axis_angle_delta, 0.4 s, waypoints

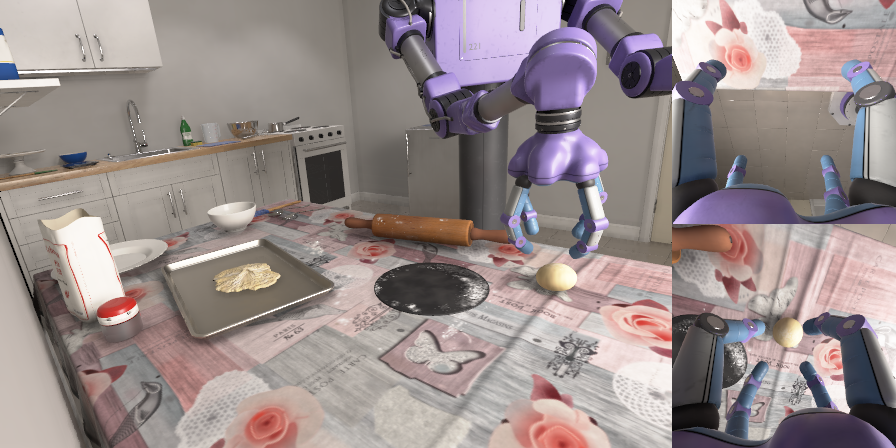R 657 -110 95, -8 7 -99, 97 23 -6, 80, tips 0 -50 178, 50 0 179, 0 50 178, -50 0 178. L 736 258 132, 0 0 -100, 0 -100 0, 195, tips 0 110 179, 110 0 179, 0 -110 179, -110 0 179. Camera 1274 -443 349, -95 -4 -30, -1 99 -11

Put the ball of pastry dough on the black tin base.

right position: -0.1 0.7 -6.9; rotation: 0.62 -0.77 -0.12 0.1; gripper: 8.1; thumb: 0.0 0.0 0.0; index: 0.0 0.0 0.0; middle: 0.0 0.0 0.0; ring: -0.1 0.0 0.0
left position: 0.0 0.0 0.0
